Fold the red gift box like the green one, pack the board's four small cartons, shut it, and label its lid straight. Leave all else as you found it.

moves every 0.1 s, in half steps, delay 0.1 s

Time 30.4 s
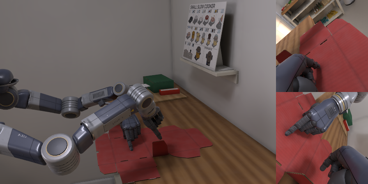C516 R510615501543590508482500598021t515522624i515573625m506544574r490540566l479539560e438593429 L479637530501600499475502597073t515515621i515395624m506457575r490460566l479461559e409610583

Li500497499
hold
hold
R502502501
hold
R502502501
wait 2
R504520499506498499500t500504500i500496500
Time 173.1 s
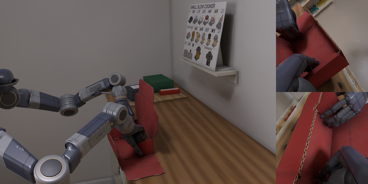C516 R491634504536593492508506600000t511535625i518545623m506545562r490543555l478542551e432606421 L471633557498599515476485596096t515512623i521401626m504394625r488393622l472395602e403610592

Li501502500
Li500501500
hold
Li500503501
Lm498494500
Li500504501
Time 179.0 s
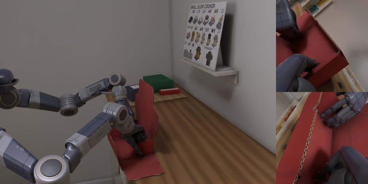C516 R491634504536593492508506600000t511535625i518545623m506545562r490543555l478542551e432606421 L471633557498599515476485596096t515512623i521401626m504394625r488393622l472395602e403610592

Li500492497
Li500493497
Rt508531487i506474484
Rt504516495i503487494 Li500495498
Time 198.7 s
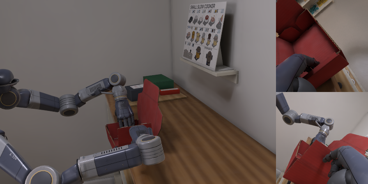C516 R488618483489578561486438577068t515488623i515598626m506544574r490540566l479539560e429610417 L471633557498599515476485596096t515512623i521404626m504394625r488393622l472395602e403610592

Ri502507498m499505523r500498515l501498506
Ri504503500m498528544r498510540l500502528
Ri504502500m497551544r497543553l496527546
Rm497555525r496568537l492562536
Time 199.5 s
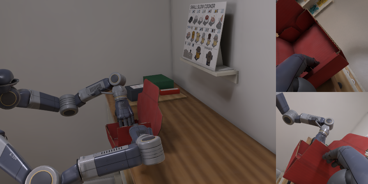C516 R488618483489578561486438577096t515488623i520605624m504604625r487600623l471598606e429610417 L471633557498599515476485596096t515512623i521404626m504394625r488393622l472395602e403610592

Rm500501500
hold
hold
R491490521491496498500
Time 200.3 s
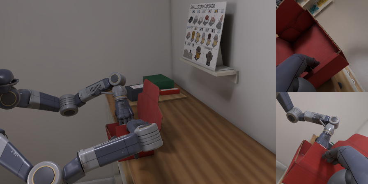C516 R486616490489584553482446582096t515488623i522606624m504605625r487606622l472603603e431606419 L471633557498599515476485596096t515512623i521404626m504394625r488393622l472395602e403610592

R509522537474492494500i499500500m499503500
R505530528471496491500e516470521
R501532518468500489500m499502500
R499530511466500490500
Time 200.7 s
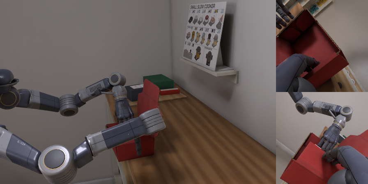C516 R488620497490593535474464590096t515488623i521606624m504607625r487606621l472603603e436599425 L471633557498599515476485596096t515512623i521404626m504393625r488393622l472395602e403610592

R498528507465500490500
R499526504465500490500
R499524504465500490500i500499501m500499501 L499520502
R500522500463500491500 L495506503510496506500
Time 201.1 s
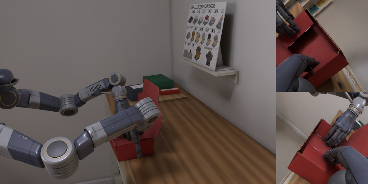C516 R487626497497599510472490596096t515488623i521607624m504608625r487606621l472603603e438594428 L471633557498599515476485596096t515512623i521404626m504393625r488393622l472395602e403610592

R502518493463500491500e506468517 L491488504514494507500
R503508487464500489500m500498500e508464516 L491478506518496506500
R502494483466500488500e506462517 L492472510522498505500m500500499
R500486484468500489500m500498500 L491476515524498506500m502505500
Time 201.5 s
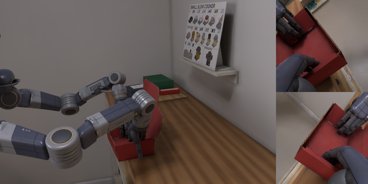C516 R489630495504598483473518595096t515488623i521607624m504608625r487606621l472603603e440588431 L470631559494598521474478594096t515512623i521403626m502387625r488393622l472395602e404608593

R501488481473500492500m500497500 L492484518525498508500m502506500
R504498476480500495500i500497501 L491496523520500507500
R507506469487502497500i500495502m500495501 L490506527513500503500i500510502
R507514471493502498500i499493503m500492502 L492514525i500515504
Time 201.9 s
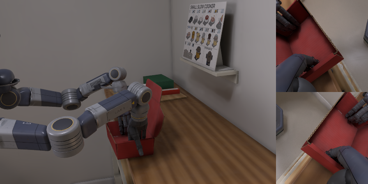C516 R489628491511592463474538589096t515488623i521611622m504611624r487609621l472603603e441582434 L469627563490592537475461589096t515512623i521393624m504391625r488393622l472395602e406602592

R505520478i499491503m500491502 L492520518504500501500i500516504m500503500
R503524481i499490503m500491502r500497502 L494522516m500504501r500501500
R505530480i500490503m500490502r500496502 L496526516503498503500i500516504l500501501
Ri500490503 Lm500505501
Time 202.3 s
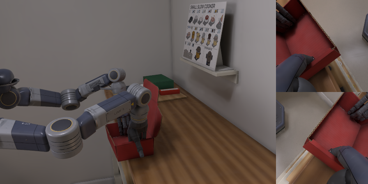C516 R490629490512592464474538589096t515488623i521609623m504610624r487609621l472605602e440583433 L468629564491592538475461589096t515512623i520393623m504391624r488392621l472395602e405603593

R506520482i500490503m501490502r500496501 L498518515i501516504r500501500
R502512493i500489503l499500500 L500512502m501505501r500501500
R500506506i500487504m501490503 L503504489i501516504r500501500l500501501
R496498517i500487504l499500500 L505496480m500503502
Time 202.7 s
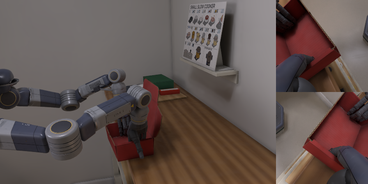C516 R489630491512593464474538589096t515488623i521605624m504606625r487606622l472604603e441584435 L469630563490592537475462589096t515512623i521397625m504395625r488393621l472395602e406603592

R493490520i500489503r500501500 L504490476i500512503
R491490515i499491502r500502499l500501499 L502490483m500498500r500499500l500499500
Ri500495501m499505499 Li500504501m500496499
Ri500498500m499507498 Li500499499
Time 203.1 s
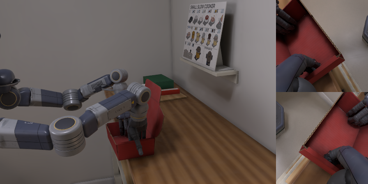C516 R489629494511592462475540588093t515488623i521594627m505599627r487606622l472602603e441583437 L470628560489591539475460588094t515512623i521408628m504397626r488394621l472397603e408602590

Ri500500499 L498498499i500497499m500497499
Ri500501500m500503499 Li499496499
Ri500505500 Li499493499m500499500
R496498499i500511498 L495500497i500490498m500501500
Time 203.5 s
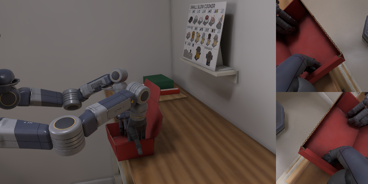C516 R489628494511592461475540588096t515488623i521594627m504606625r487607622l473601604e441583437 L470628559489591539475459588096t515512623i521405627m504393625r488393621l472396602e408602589

R494498500i500510497 Li500492497
Ri500507498 L496498499
R498500499 Li500497499
hold
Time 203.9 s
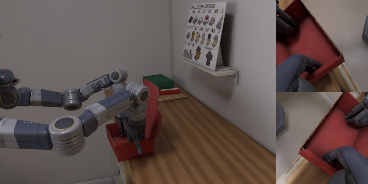C516 R488628494511592461475540588096t515488623i521603625m504606625r487607622l473601604e441583437 L469628559489591539475459588096t515512623i521398625m504394625r488393621l472396602e408602590

hold
hold
hold
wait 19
R496474499502500501500e500482502 L498474499498500499500e501498496
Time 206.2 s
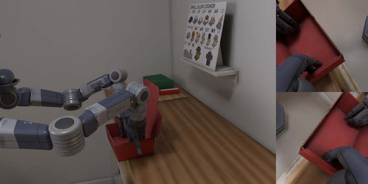C516 R488628494511592461475540588096t515488623i521606624m504606625r487607622l473601604e441583437 L469628559489591539475459588096t515512623i521394624m504394625r488393621l472396602e408602590

R496448499507500502500 L496450499493500498500e504472507
R500434492513500503500 L493434504487500497500e498452523
R502434483516500504500 L491432515484498496500e489452532
R504446476516500504500 L491446523484498496500e484462533
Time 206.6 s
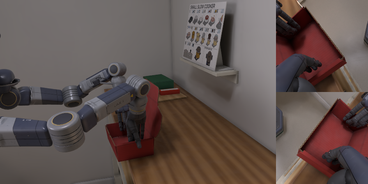C516 R488619494510594466474535590096t515488623i521606624m504606625r487607622l473601604e441578436 L469619559490594534475465590096t515512623i521394624m504394625r488393621l472396602e408597592

R505462472514500505500 L491464529487500497500e484478527
R505484472 L491486529491500498500
R504506476 L491504523
R502524485500500500500 L493522512
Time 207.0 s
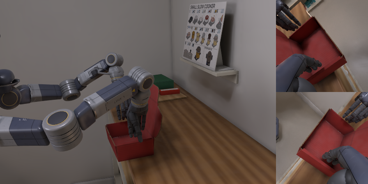C516 R490611489507597475473526593096t515488623i521606624m504606625r487607622l473601604e440576432 L468611565493597525473474593096t515512623i521394624m504394625r488393621l472396602e405592598

R499534496 L497534503
R496536499 L498536500
R497542497m500503501 L499540502
R503540495m501505501 L501538504m500496502
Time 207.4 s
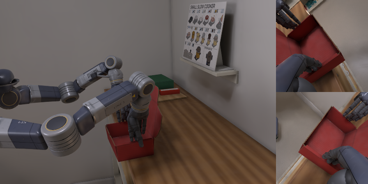C516 R490615488507597478473523594096t515488623i521605624m503602624r487607622l473601604e440579430 L467615566495597523473476593096t515512623i521394624m504396624r488393621l472396602e403595599

R505536497m502507501 L501536506
Rm502511501 Lm501494503
Ri501496502m501515500 Lm501493503
Ri501494502m500518500
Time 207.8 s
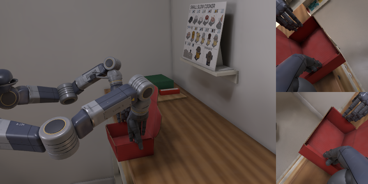C516 R489617487507598480473521594096t515488623i521610623m504595625r488608621l473601604e439581429 L467616565497598520472480594096t515512623i521395624m504398623r488393621l472396602e402597600

Rm500520499 Lm501493503
Ri500492503m500523498r500498501 Lm501491503
Ri500491503m500525497 Lm501490502
Ri500490504m500527496
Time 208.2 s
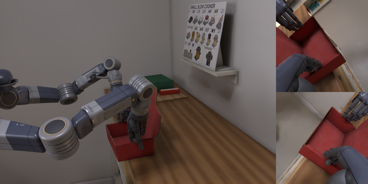C516 R490616487507598481474521594096t515488623i521611622m505596626r488608621l472601604e439581429 L467616565497598519472481594096t515512623i521394624m504398625r488393621l472396602e402597600

Ri500489504m499529495 Lm501489501
Ri500488504m499530494r499497501 Lm501488501
Ri500487505m499531494r499496501 Lm500487500
Ri500486505m499532493
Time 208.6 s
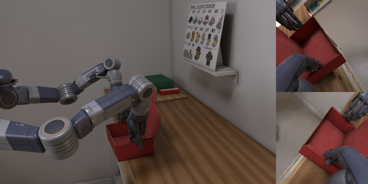C516 R490616487507598481474521594096t515488623i521611622m505597627r487609621l472601604e439581429 L467615565497598519472481594096t515512623i521394624m504397626r488393621l472396602e402597600

Ri500485505m499533492r500495502 Lm500486499
Ri500484505m499534490
Rm499535489 Lm501485499
Ri500483505m499537488
Ri500481506m498538488 Lm501485498
Rm498539487r500496501 Lm500484498
Ri499479506m498540486
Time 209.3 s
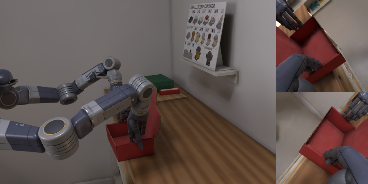C516 R490616487507598481474521594096t515488623i521610622m504598627r487607622l472602604e439581429 L467615566497598519472481594096t515512623i521394624m504396626r488393621l472396602e402597600

Ri499478506m498541485 L502536501m500484498
hold
Ri500477506 Lm500483498
Ri500476506r501495501
Ri500475507 Lm500483497
Ri500475506 Lm500482497
Ri500475506
Ri500478505r500497501
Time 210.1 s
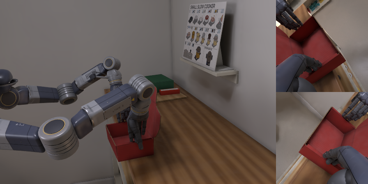C516 R490616487507598481474521594096t515488623i521605624m504600626r488606622l472602604e439581429 L467615566497598520472480594096t515512623i521394624m504395625r488393621l472396602e402597600

Rm499538486
hold
Lm500482497
R504512507i500480504r500498501 L504516499
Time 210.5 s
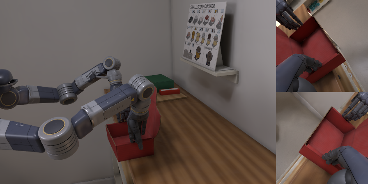C516 R490616487507598481474521594096t515488623i521604625m504600626r488606622l472602603e439581429 L466615566497598520472480594096t515512623i521394624m504395625r488393621l472396602e402597600

R507480513488496501500 L505484495513500509500
R502474524492496500500i500482504 L510474481508500506500m500491498
R488484534500498500500i500509498m500496502r500502499e503484520 L506480466500500502500m500511502
R479516532504498499500i500518496m501479510 L499516463498500499500m500514503
